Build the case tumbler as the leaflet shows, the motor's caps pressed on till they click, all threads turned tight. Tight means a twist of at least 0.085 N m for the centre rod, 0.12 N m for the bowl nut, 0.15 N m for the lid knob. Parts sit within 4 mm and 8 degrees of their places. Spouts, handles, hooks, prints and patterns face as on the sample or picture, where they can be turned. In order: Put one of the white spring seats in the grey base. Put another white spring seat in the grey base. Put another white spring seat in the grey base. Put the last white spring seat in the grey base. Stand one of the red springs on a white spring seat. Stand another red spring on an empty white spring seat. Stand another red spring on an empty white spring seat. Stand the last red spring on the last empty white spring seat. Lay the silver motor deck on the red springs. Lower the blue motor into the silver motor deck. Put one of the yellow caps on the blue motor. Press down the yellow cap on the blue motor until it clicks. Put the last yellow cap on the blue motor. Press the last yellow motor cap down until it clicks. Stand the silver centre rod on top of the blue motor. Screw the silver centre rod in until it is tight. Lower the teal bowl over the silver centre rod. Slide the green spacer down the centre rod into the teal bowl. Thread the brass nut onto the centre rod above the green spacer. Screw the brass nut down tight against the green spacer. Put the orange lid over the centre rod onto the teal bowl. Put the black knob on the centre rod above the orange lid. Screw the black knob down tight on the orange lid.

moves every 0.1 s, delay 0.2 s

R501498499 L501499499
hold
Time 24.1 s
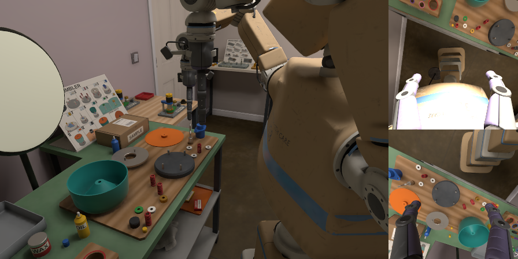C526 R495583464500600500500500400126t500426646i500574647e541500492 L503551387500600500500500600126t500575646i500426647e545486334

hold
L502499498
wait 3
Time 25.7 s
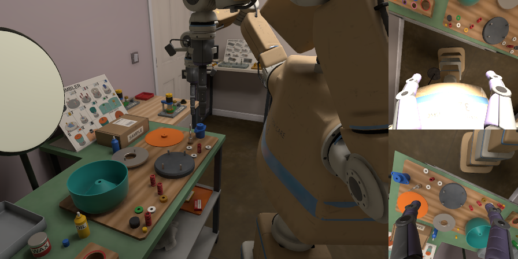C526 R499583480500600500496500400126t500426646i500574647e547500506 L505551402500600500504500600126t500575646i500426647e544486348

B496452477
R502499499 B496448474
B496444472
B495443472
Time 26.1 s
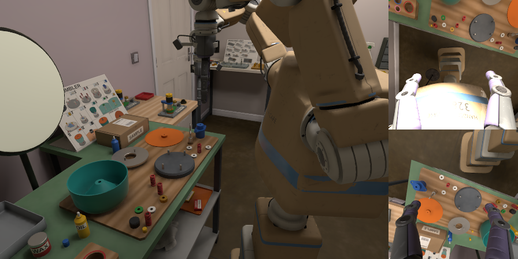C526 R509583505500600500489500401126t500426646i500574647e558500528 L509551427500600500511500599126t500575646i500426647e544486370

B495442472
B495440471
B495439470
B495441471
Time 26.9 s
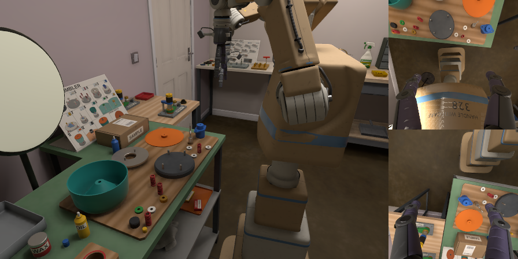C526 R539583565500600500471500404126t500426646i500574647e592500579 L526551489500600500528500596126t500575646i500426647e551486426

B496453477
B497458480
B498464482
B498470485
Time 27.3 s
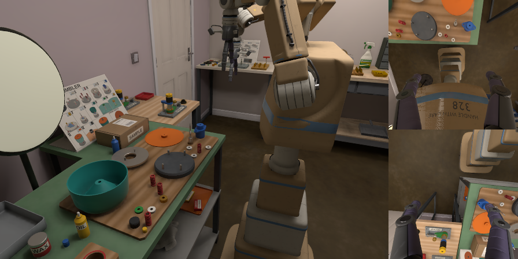C526 R555583588500600500465500406126t500426646i500574647e608500597 L536551512500600500535500594126t500575646i500426647e556486448

B498475488
B499483492
B499490495
hold
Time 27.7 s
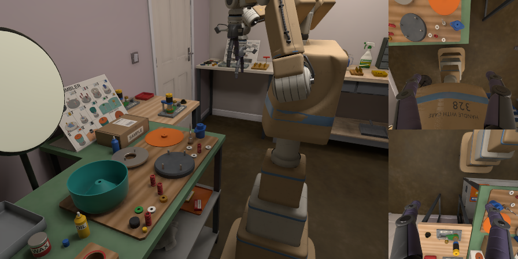C526 R564583599500600500461500408126t500426646i500574647e617500607 L542551525500600500538500592126t500575646i500426647e560486459

hold
hold
hold
hold
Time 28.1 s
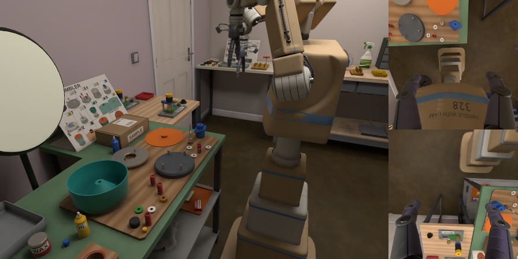C526 R564583599500600500461500408126t500426646i500574647e618500608 L542551525500600500539500592126t500575646i500426647e560486460

hold
hold
hold
hold
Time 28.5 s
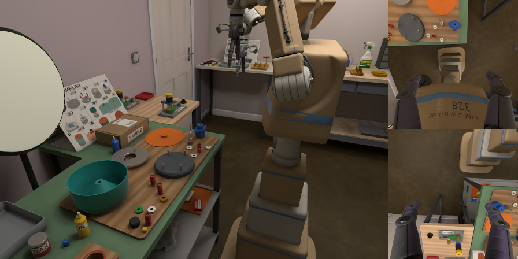C526 R564583600500600500461500408126t500426646i500574647e618500608 L543551526500600500539500592126t500575646i500426647e560486460

hold
Le498504506
hold
Le498505509
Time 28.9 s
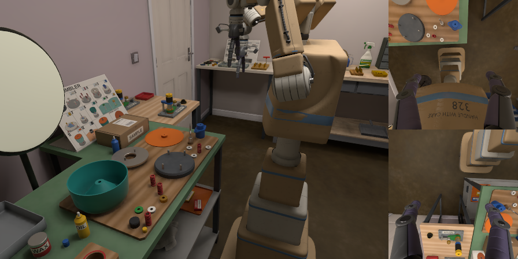C526 R564583600500600500461500408126t500426646i500574647e618500608 L542551525500600500539500592126t500575646i500426647e560487461

L501500498t500493500i500507500
L499506497t500488500i500512500
L497512496t500488500i500512500
L496518496500499500500t500491500i500511500
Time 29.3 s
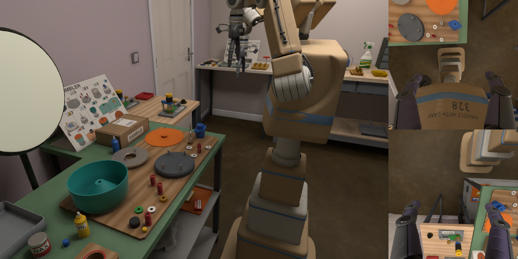C526 R564583600500600500461500408126t500426646i500574647e618500608 L542552525500600500539500592119t500568646i500433647e558488462

L495522496501498500500t500493500i500511500
L494524495501498500500t500495500i500511500
L493525495500498501500t500495500i500511500e481509504
L493526495500498501500t500494500i500511498e482510505
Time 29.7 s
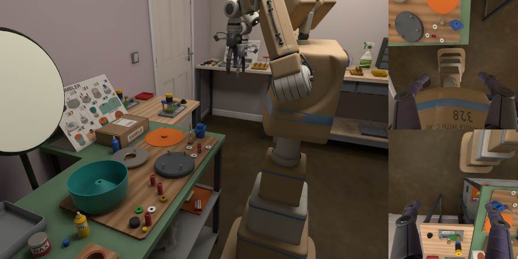C526 R564583600500600500461500408126t500426646i500574647e618500608 L540562524500600500537499593094t500557646i500446647e552489462

L493525495500498500500t500493500i500511494
L494525495t500492500i500512489
L494526495500498500500t500492499i500513486
L493526495t500492496i500511489
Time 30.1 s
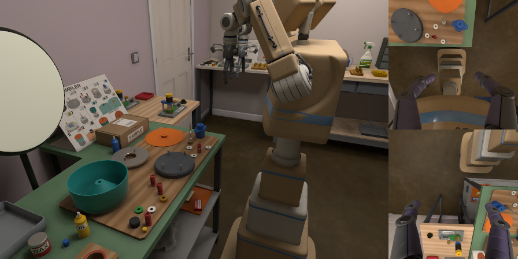C526 R564583600500600500461500408126t500426646i500574647e618500608 L536574523500600500534500594072t500550646i500461642e544493463

L493526495501498500500t500492493i500509494
L493526495t500492490i500502498
L493525495500498501500t500488487i500503499
L493526495t500490490
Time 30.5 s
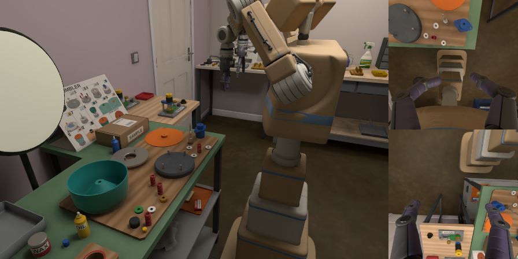C526 R564583600500600500461500408126t500426646i500574647e618500608 L533586522500600500532500595050t500539640i500472631e538497464

L494526496500498500500t500492494
L494525496t500499503i500505499
L493526495501499500500t500497503i500514494e482519505
L493526495501498501500t500502499i500499500e480522505
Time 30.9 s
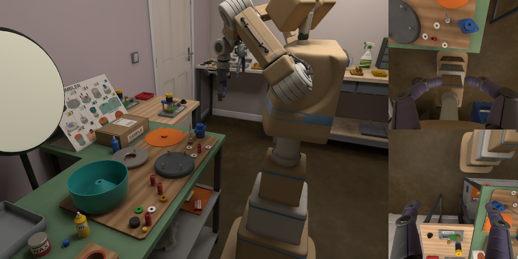C526 R564583600500600500461500408126t500426646i500574647e618500608 L530598520500600500529500596038t500529631i500474630e533503467

L493525495t500500497
L493525495500498500500t500499497i500492503
L493526496500498500500
L494526496
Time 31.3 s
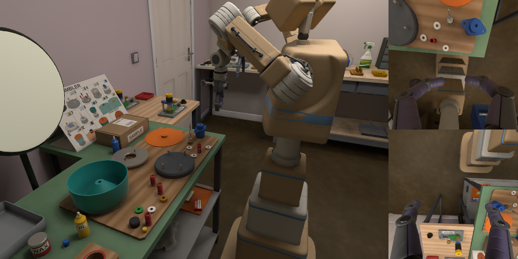C526 R564583600500600500461500408126t500426646i500574647e618500608 L526609519500600500526500596037t500529630i500475630e525511468

L493525495500498501500t500499500e489521504
L493525495e486525502
L493526495501498500500e486527502
L493526496e489525502
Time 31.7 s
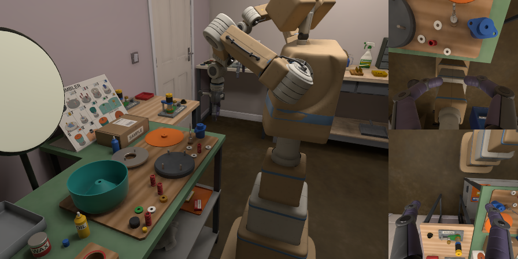C526 R564583600500600500461500408126t500426646i500574647e618500608 L523621518500600500524500597036t500527630i500474630e520521470

L493526496500498500500e491525502
L494525495e491526501
L493525495501498501500e491527500
L493525496501498501500e494525501
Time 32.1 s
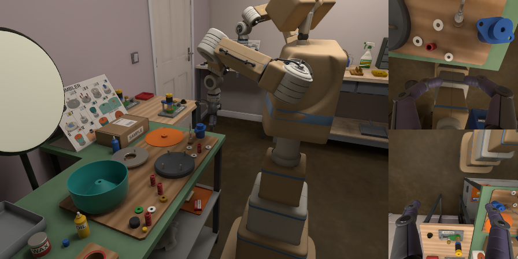C526 R564583600500600500461500408126t500426646i500574647e618500608 L520633516501600500522500598036t500527630i500474630e516532471

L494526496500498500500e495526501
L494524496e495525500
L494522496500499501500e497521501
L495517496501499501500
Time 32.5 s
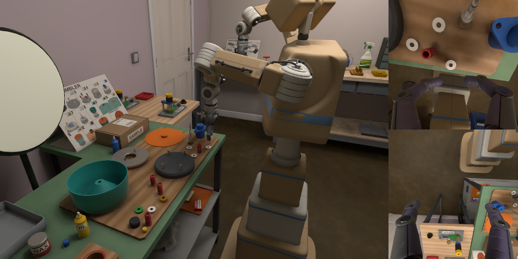C526 R564583600500600500461500408126t500426646i500574647e618500608 L517645515501600500519500598036t500527630i500474630e513543470

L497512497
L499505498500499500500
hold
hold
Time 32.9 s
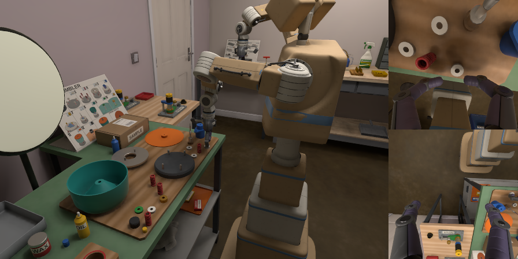C526 R564583600500600500461500408126t500426646i500574647e618500608 L515651514500600500518500598036t500527630i500474630e513547470

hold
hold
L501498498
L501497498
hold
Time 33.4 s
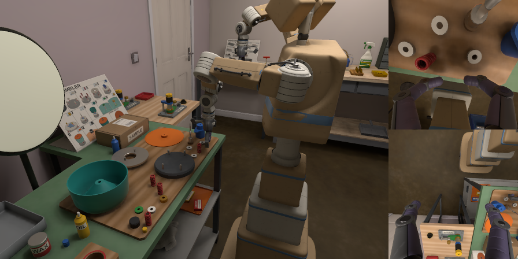C526 R564583600500600500461500408126t500426646i500574647e618500608 L515651514500600500517500598036t500527630i500474630e513547470

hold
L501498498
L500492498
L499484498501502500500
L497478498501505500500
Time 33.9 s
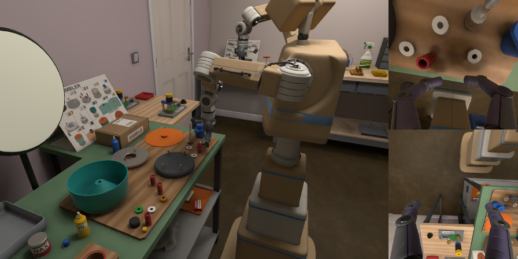C526 R564583600500600500461500408126t500426646i500574647e618500608 L515650514500600500517500598036t500527630i500474630e513546470

L495475498500507500500
L495480498499508500500
L495487499500507500500
L497493499500504500500
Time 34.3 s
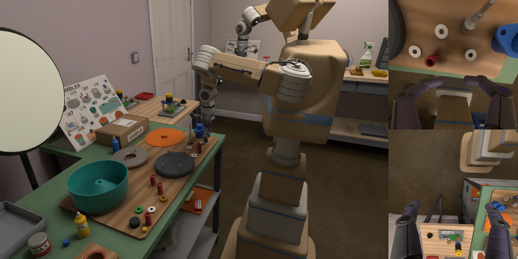C526 R564583600500600500461500408126t500426646i500574647e618500608 L513641514500600501525500597036t500527630i500474630e512539468

hold
hold
hold
B500496500
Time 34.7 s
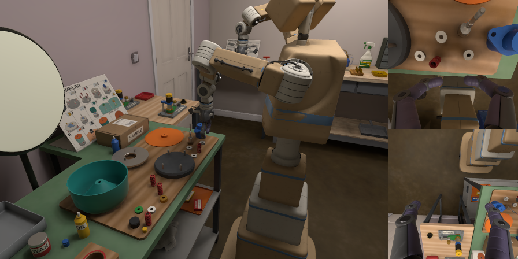C526 R564583600500600500461500408126t500426646i500574647e618500608 L512639514500600500530500595036t500527630i500474630e512538468

B500485500
B500472500
B501466500
B501473499
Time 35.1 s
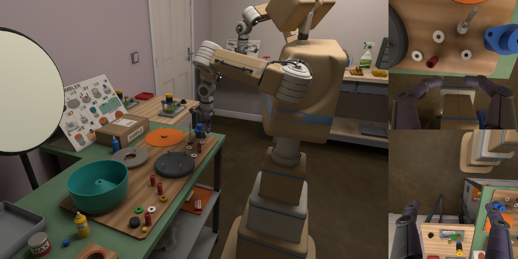C526 R566583604500600500461500408126t500426646i500574647e621500614 L514639519500600501530499595036t500527630i500474630e515538474

B500486499
hold
hold
hold
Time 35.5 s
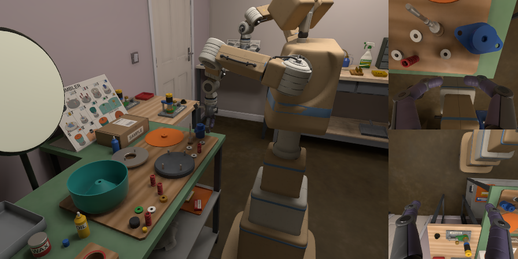C526 R570583613500600500461500408126t500426646i500574647e623500620 L517639527500600500530500595036t500527630i500474630e517538480

hold
hold
hold
hold
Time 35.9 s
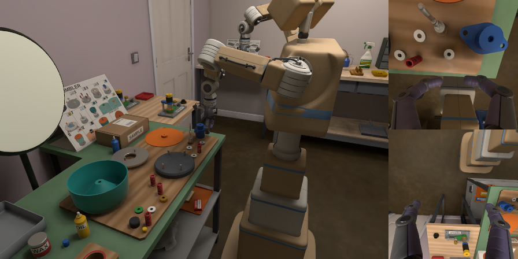C526 R570583613500600500461500408126t500426646i500574647e624500620 L517639527500600500530500595036t500527630i500474630e517538481

hold
hold
L497503499500505500500
L493508499500510500500
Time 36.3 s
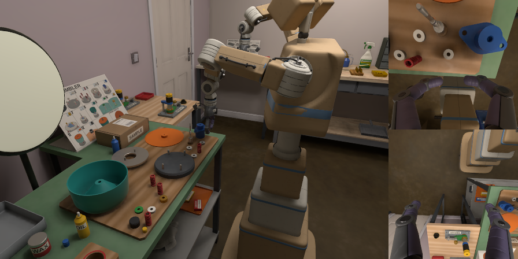C526 R569583612500600500461500408126t500426646i500574647e623500620 L517639526500600500530500595036t500527630i500474630e517538480

L489511499500514500500e498515501
L487514499500517500500e497519501
L487516498500517501500e498519502
L488516498501516501500e500518501
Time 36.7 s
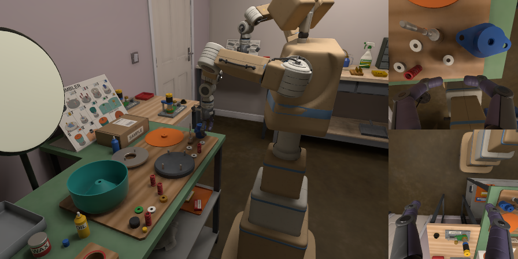C526 R570583612500600500461500408126t500426646i500574647e623500620 L512644527500600500548500588036t500527630i500474630e517543481

L491513499501512500500e500515502
L494509499500508500500e502512503
L498504498e501508503
hold
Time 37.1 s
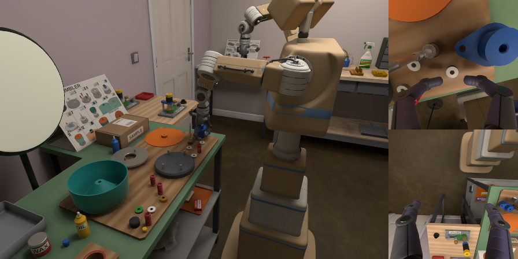C526 R570583612500600500461500408126t500426646i500574647e624501620 L508651527500600500564500577036t500527630i500474630e517549481

hold
hold
L501499499
hold
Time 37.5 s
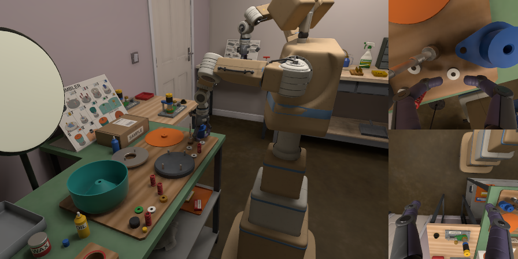C526 R570583612500600500461500408126t500426646i500574647e623500620 L508651527500600500564500577036t500527630i500474630e517550481

L501501498
L501505498
L501509498e501514501
L501511499
L501510498
L501507499
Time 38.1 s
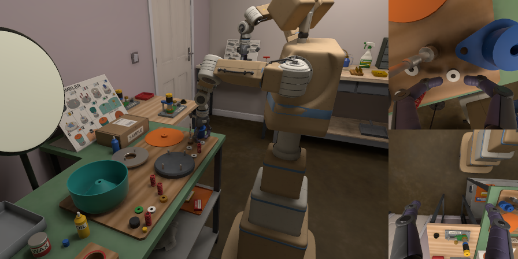C526 R570583612500600500461500408126t500426646i500574647e623500620 L508654526500600500564500577036t500527630i500474630e517554482

L501504498t500495500i500505500
L500500498501501501500
L500499498
Lt500497500i500505500
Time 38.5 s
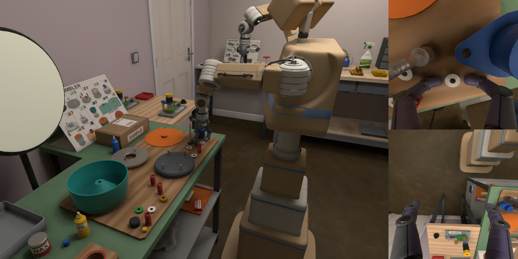C526 R570583612500600500461500408126t500426646i500574647e623500620 L508657527500600500564500577033t500525630i500475630e517556482

Li500505500
Lt500503500
L501499498500501500500t500502500i500501500
Lt500499499i500503499
